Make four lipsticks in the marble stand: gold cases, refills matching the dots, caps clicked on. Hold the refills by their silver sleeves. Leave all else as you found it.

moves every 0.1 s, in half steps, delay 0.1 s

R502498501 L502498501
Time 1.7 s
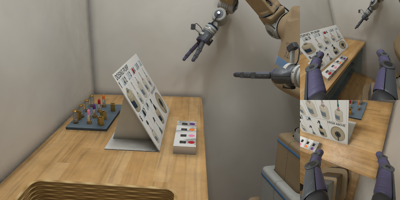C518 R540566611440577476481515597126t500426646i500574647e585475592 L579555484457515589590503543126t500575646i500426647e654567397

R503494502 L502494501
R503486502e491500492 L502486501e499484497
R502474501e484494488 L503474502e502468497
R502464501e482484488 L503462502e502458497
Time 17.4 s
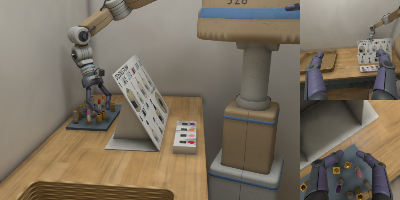C518 R449603544536588469434500425031t500476646i500523646e464506583 L591507455402515515515503599126t500575646i500426647e709514466

R501502507509466512500
R498500508508466511500
R495500509507466513500
R494500510507466513500
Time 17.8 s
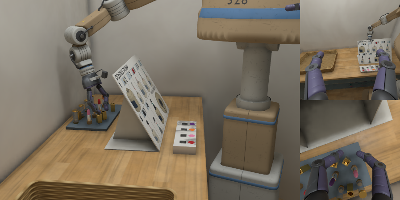C518 R448604545534593483455500411031t500476646i500523646e463507578 L591507455402515515515503599126t500575646i500426647e709514466

R493498512505466512500
R492496509505464512500
R492496509503466511500
R492496509501466510500
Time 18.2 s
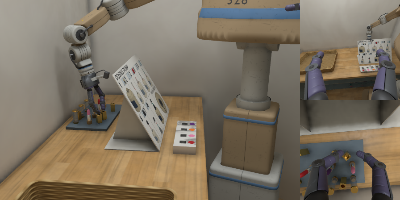C518 R445605548528596494480500402031t500476646i500523646e462506575 L591507455402515515515503599126t500575646i500426647e709514466

R491496511501464510500
R492496509501464510500
R494496510500464509500
R496498507499466506500
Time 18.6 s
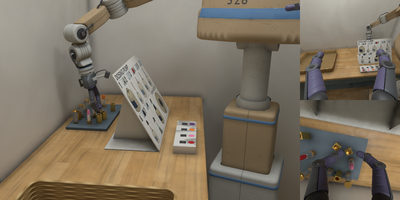C518 R443605550522597501506500400031t500476646i500523646e461504575 L591507455402515515515503599126t500575646i500426647e709514466

R497498505499466502500
R498498503500466500500
R502500501501464498500
R504502500502464497500
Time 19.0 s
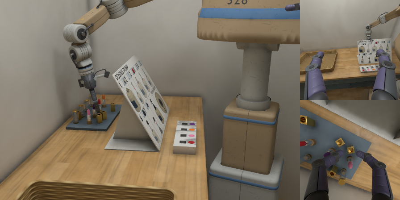C518 R442605551520598506531500405031t500476646i500523646e461504574 L591507455402515515515503599126t500575646i500426647e709514466

R505502498502468497500
R505500498502476497500
R505498498501486498500
hold
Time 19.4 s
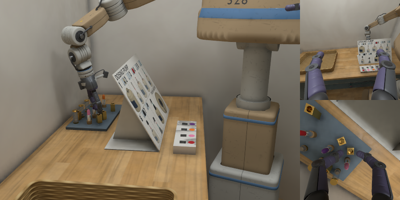C518 R442606550521597512550499413031t500476646i500523646e461506569 L591507455402515515515503599126t500575646i500426647e709514466

hold
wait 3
R504498500
hold
hold
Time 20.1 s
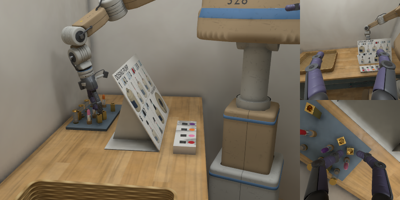C518 R443606550521597512550500414031t500476646i500523646e461506568 L591507455402515515515503599126t500575646i500426647e709514466

hold
R502502501
R502510501
R504518500
R503522502
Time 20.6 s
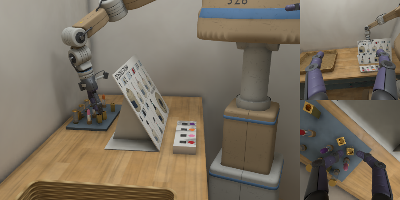C518 R443607550521597512550500414031t500476646i500523646e462507568 L591507455402515515515503599126t500575646i500426647e709514466

R502516501
R503510499
hold
hold
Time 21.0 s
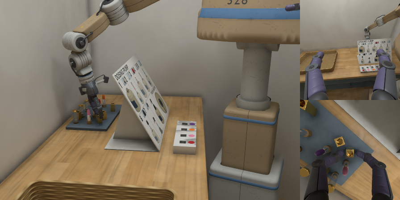C518 R443611550521597512550500414031t500476646i500523646e463510565 L591507455402515515515503599126t500575646i500426647e709514466

hold
R503500504t500505500i500496500
R503502504
Rt500505500i500496500
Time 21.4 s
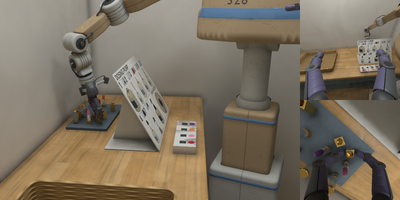C518 R443612550521597512550500414027t500478646i500522646e463510565 L591507455402515515515503599126t500575646i500426647e709514466

Rt500505500i500496500
Rt500505500i500496500
Rt500505500i500496500
Rt500501500i500499500
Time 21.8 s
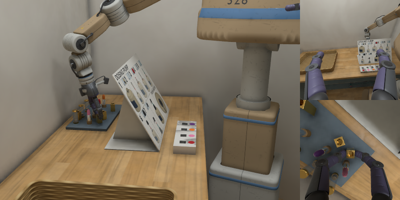C518 R443612550521597512550500414017t500484647i500518647e463510564 L591507455402515515515503599126t500575646i500426647e709514466

R502494501t500508497i500488496
R503486499t500515493i500477490
R505478496500502500500t500521489i500469484
R508478482499514502500
R510480466498528503500t500521490i500470484
